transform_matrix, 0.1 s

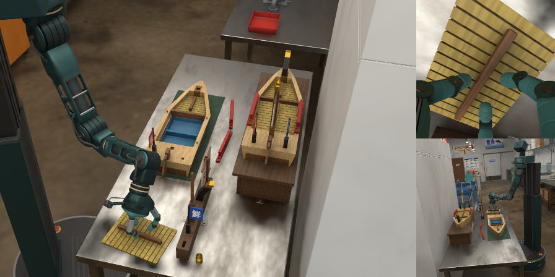R 278 -382 39, 0 0 -100, 61 79 0, 43, tips 0 -30 152, 26 15 153, -26 15 152. Base. Camera 214 -1454 1294, 19 74 -64, 97 -23 2
matrix: -0.794 0.607 0.001 0.278 0.607 0.794 0.003 -0.382 0.001 0.003 -1.000 0.039; gripper: 0.043; thumb: 0.000 -0.030 0.152; index: 0.026 0.015 0.153; middle: -0.026 0.015 0.152
base: 0.000 0.000 0.000

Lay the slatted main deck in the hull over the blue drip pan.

matrix: -0.794 0.608 0.002 0.279 0.608 0.794 0.002 -0.383 0.000 0.003 -1.000 0.025; middle: -0.025 0.015 0.152
